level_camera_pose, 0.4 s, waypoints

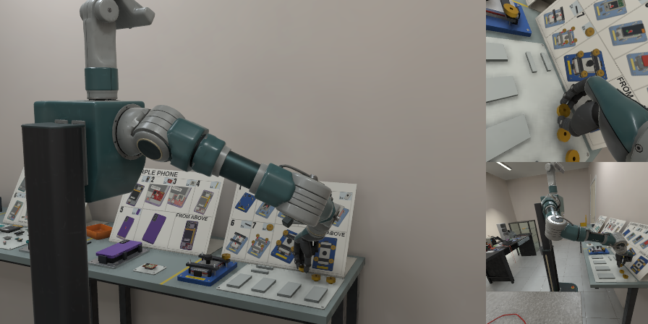R 182 525 1417, 1 100 0, -27 0 96, 19, tips 15 30 124, 24 65 126, 6 63 125, -10 40 61, -21 39 55. Base. Camera 561, 0 14 99, 100 0 0
R545631604501600500473500596019t500500500i500500500m500500500r500500500l500500500 B500500500

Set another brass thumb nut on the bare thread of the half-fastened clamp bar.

R535619608501600500451500587004t502514496i499492498m500494498r500501496l500501497
